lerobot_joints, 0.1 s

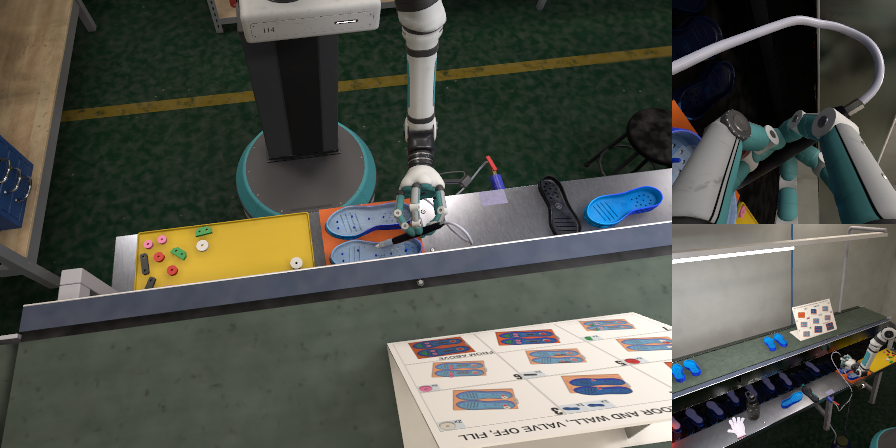R joints -37 62 107 50 -73 52, 661 227 150, 97 -18 -17, -8 -87 48, 16, tips 0 -10 139, 11 -10 141, 9 17 143, -8 18 144, -11 -9 142. Torso joints 764. Base. Camera 1037 -17 1035, -43 6 -90, 15 99 0
{"j1.pos": -37.3, "j2.pos": 61.9, "j3.pos": 106.6, "j4.pos": 50.0, "j5.pos": -72.8, "j6.pos": 51.8, "grip.pos": 10, "thumb_x.pos": 0.0, "thumb_y.pos": -9.9, "thumb_z.pos": 138.9, "index_x.pos": 10.8, "index_y.pos": -9.8, "index_z.pos": 140.6, "middle_x.pos": 9.3, "middle_y.pos": 16.6, "middle_z.pos": 142.9, "ring_x.pos": -7.6, "ring_y.pos": 18.2, "ring_z.pos": 143.6, "little_x.pos": -11.4, "little_y.pos": -9.2, "little_z.pos": 141.6, "t1.pos": 763.8, "forward.pos": 0.0, "left.pos": 0.0, "turn_left.pos": 0.0}

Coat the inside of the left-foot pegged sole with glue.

{"j1.pos": -40.5, "j2.pos": 61.6, "j3.pos": 105.3, "j4.pos": 53.7, "j5.pos": -72.3, "j6.pos": 55.9, "grip.pos": 1, "thumb_x.pos": 1.0, "thumb_y.pos": -0.9, "thumb_z.pos": 132.2, "index_x.pos": 1.8, "index_y.pos": 16.5, "index_z.pos": 128.6, "middle_x.pos": 6.7, "middle_y.pos": -15.2, "middle_z.pos": 122.7, "ring_x.pos": -8.5, "ring_y.pos": -16.1, "ring_z.pos": 122.4, "little_x.pos": -1.2, "little_y.pos": 10.0, "little_z.pos": 131.2, "t1.pos": 763.7, "forward.pos": 0.0, "left.pos": 0.1, "turn_left.pos": 0.0}
